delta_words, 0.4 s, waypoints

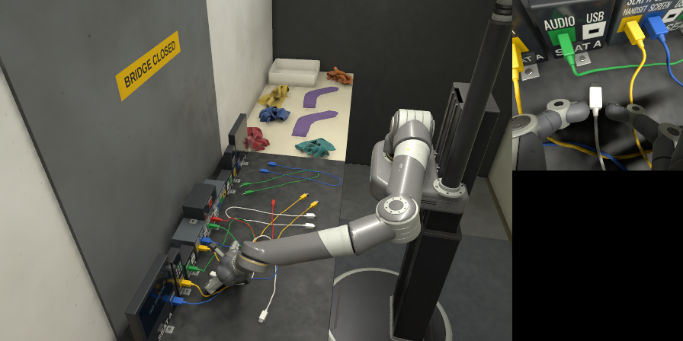R -162 1035 861, -47 77 42, 58 -9 81, 19, tips 0 -23 158, 30 124 157, 0 20 160, -30 123 159. Camera 1047, -2 58 82, 100 3 0

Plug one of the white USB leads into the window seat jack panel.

R right 0 ccw 1 close 11t500503500i500501500m500493500r500502498
